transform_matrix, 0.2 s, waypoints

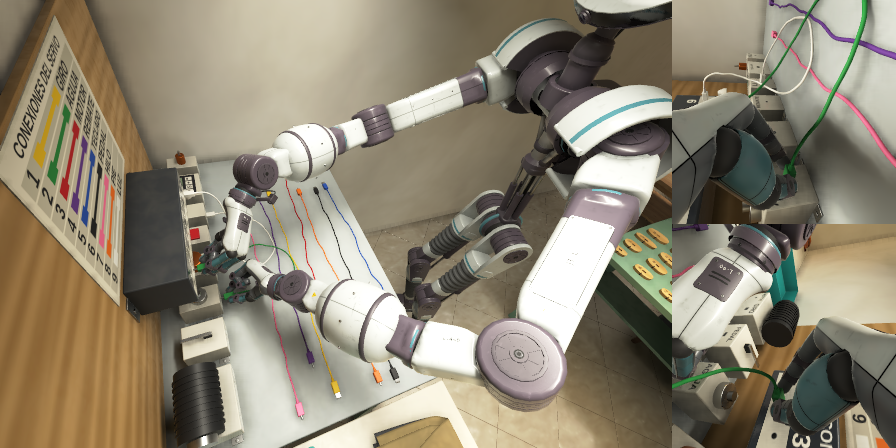R 857 299 203, 69 28 -67, -34 94 4, 2, tips 22 42 153, 24 74 155, 9 56 80. L 814 298 53, 73 23 -65, -34 94 -5, 2, tips 22 -42 153, 24 -73 156, 9 -56 80. Base. Camera 647 699 869, -12 -64 -76, -99 2 14
right matrix: -0.636 -0.344 0.691 0.857 -0.202 0.938 0.281 0.299 -0.745 0.039 -0.666 0.203; gripper: 0.002; thumb: 0.022 0.042 0.153; index: 0.024 0.074 0.155; middle: 0.009 0.056 0.080
left matrix: -0.596 -0.338 0.728 0.814 -0.251 0.940 0.230 0.298 -0.763 -0.046 -0.645 0.053; gripper: 0.002; thumb: 0.022 -0.042 0.153; index: 0.024 -0.073 0.156; middle: 0.009 -0.056 0.080
base: 0.000 0.000 0.000

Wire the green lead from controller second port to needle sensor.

right matrix: -0.611 -0.345 0.712 0.859 -0.190 0.937 0.292 0.300 -0.768 0.043 -0.639 0.201; gripper: 0.001; thumb: 0.024 0.061 0.147; index: 0.027 0.055 0.149; middle: 0.009 0.055 0.081
left matrix: -0.581 -0.320 0.749 0.818 -0.233 0.946 0.224 0.300 -0.780 -0.044 -0.624 0.051; gripper: 0.000; thumb: 0.024 -0.065 0.145; index: 0.028 -0.050 0.147; middle: 0.009 -0.055 0.080
